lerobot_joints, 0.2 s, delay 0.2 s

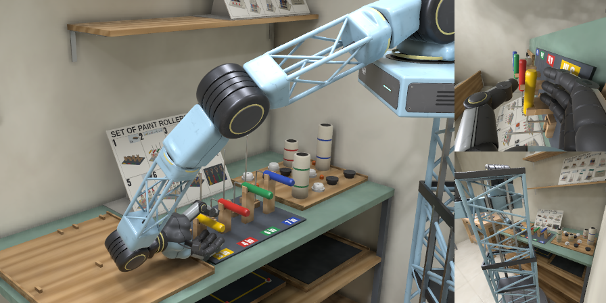R joints -26 105 -31 60 -5 92 -31, 541 -99 83, -70 -70 -12, 8 9 -99, 46, tips 0 -36 176, 30 34 178, 0 33 178, -30 33 178. Torso joints 886. Base. Camera 507 1262 750, 0 -95 -32, -100 0 1
{"j1.pos": -26.4, "j2.pos": 105.2, "j3.pos": -30.8, "j4.pos": 59.7, "j5.pos": -5.1, "j6.pos": 91.8, "j7.pos": -31.4, "grip.pos": 30, "thumb_x.pos": 0.0, "thumb_y.pos": -36.2, "thumb_z.pos": 176.0, "index_x.pos": 30.3, "index_y.pos": 33.8, "index_z.pos": 178.1, "middle_x.pos": 0.0, "middle_y.pos": 33.5, "middle_z.pos": 178.0, "ring_x.pos": -30.3, "ring_y.pos": 33.5, "ring_z.pos": 178.0, "t1.pos": 886.4, "forward.pos": 0.0, "left.pos": 0.0, "turn_left.pos": 0.0}

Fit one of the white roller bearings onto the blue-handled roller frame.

{"j1.pos": -27.5, "j2.pos": 104.5, "j3.pos": -30.1, "j4.pos": 59.0, "j5.pos": -4.8, "j6.pos": 93.8, "j7.pos": -31.0, "grip.pos": 32, "thumb_x.pos": 0.0, "thumb_y.pos": -35.7, "thumb_z.pos": 175.9, "index_x.pos": 30.3, "index_y.pos": 35.9, "index_z.pos": 178.1, "middle_x.pos": 0.0, "middle_y.pos": 35.2, "middle_z.pos": 178.0, "ring_x.pos": -30.3, "ring_y.pos": 35.5, "ring_z.pos": 178.0, "t1.pos": 886.3, "forward.pos": 0.1, "left.pos": 0.0, "turn_left.pos": 0.0}
